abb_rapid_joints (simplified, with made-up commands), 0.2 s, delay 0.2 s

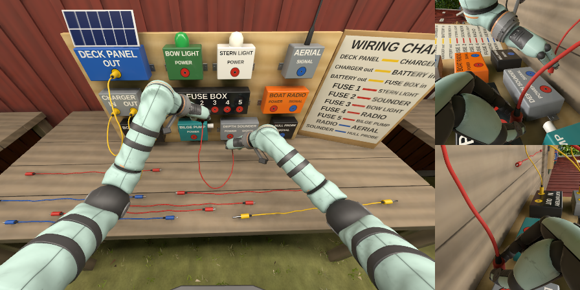R joints 52 26 -30 80 74 -63 -54, 639 -64 81, 65 2 -76, -2 100 0, 3, tips 13 28 104, 13 49 105, 6 38 52. L joints 60 16 -10 88 73 -95 -36, 636 55 225, 65 1 -76, -3 100 0, 3, tips 14 -29 104, 13 -51 105, 5 -37 52. Torso joints 234. Base. Head 0 36. Camera 154 0 562, 72 0 -70, 0 -100 0
T_ROB_R: MoveAbsJ [51.9,26.0,-29.6,79.6,73.8,-62.7,-54.0], v10, fine, tool0;
T_ROB_R: g_MoveTo 3.1;
T_ROB_R: Set_thumb [12.7,27.8,103.8];
T_ROB_R: Set_index [13.5,49.5,105.3];
T_ROB_R: Set_middle [5.6,37.7,52.1];
T_ROB_L: MoveAbsJ [60.1,16.2,-10.2,87.9,73.2,-95.5,-36.4], v10, fine, tool0;
T_ROB_L: g_MoveTo 2.6;
T_ROB_L: Set_thumb [13.6,-29.0,104.1];
T_ROB_L: Set_index [13.0,-51.0,105.2];
T_ROB_L: Set_middle [5.4,-37.5,52.5];
Set_torso [233.5];
Set_base [0.0,0.0,0.0];
Set_head [-0.1,36.1];

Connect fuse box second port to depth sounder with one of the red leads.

T_ROB_R: MoveAbsJ [53.8,24.2,-29.3,74.2,72.4,-59.3,-57.7], v150, fine, tool0;
T_ROB_R: g_MoveTo 0.0;
T_ROB_R: Set_thumb [13.7,36.4,101.1];
T_ROB_R: Set_index [15.1,40.9,102.4];
T_ROB_L: MoveAbsJ [63.5,15.2,-8.5,79.8,73.7,-93.9,-41.5], v200, fine, tool0;
T_ROB_L: g_MoveTo 0.0;
T_ROB_L: Set_thumb [14.7,-36.8,101.9];
T_ROB_L: Set_index [14.6,-42.6,102.4];
T_ROB_L: Set_middle [5.4,-37.0,53.2];
Set_base [0.1,0.1,0.0];
Set_head [-0.3,36.0];
